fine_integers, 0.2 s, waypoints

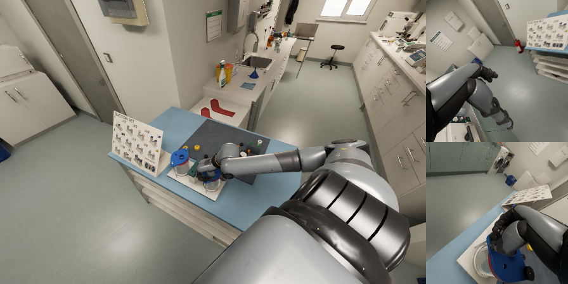R 457 -272 166, -1 0 -100, 80 60 -1, 19, tips 15 28 123, 25 64 124, 6 63 124, -13 40 64. L 372 480 601, 0 0 -100, -100 0 0, 96, tips 17 13 122, 29 -106 123, 6 -107 125, -18 -107 121. Base. Head -38 45. Camera 115 -52 825, 56 -44 -71, -62 -79 0
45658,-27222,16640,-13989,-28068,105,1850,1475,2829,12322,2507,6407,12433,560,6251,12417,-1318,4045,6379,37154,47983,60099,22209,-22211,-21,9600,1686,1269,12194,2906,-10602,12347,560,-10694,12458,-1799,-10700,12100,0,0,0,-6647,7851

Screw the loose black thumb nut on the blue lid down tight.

45577,-27030,16628,-19240,-24856,114,396,1818,4390,11878,2420,5560,12181,560,5659,12158,-1317,4047,6143,37110,48145,60047,22214,-22212,0,9600,1686,1270,12194,2906,-10602,12347,560,-10694,12458,-1799,-10700,12100,-21,-9,3,-6634,7852
